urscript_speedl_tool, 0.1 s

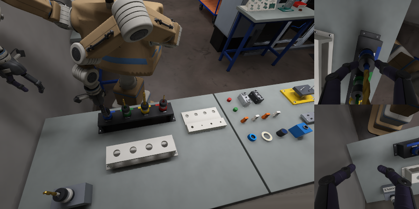R -515 447 397, 0 100 0, 100 0 -8, 50, tips 0 -34 146, 0 33 147. L -250 582 386, 0 100 0, -47 0 88, 33, tips 0 25 145, 0 -24 145. Base. Camera 738, 2 81 59, 100 -2 0

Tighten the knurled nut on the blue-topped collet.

speedl(in_tool([0.000, 0.000, 0.000, 0.00, 0.00, 0.00]), a=5) # right
rq_move(153) # right
set_thumb([0.000, 0.000, 0.000]) # right
set_index([0.000, 0.000, 0.000]) # right
speedl(in_tool([0.000, 0.000, 0.000, 0.01, 0.01, 0.97]), a=5) # left
rq_move(218) # left
set_thumb([0.000, 0.000, 0.000]) # left
set_index([0.000, 0.000, 0.000]) # left
set_base([0.000, 0.000, 0.00])
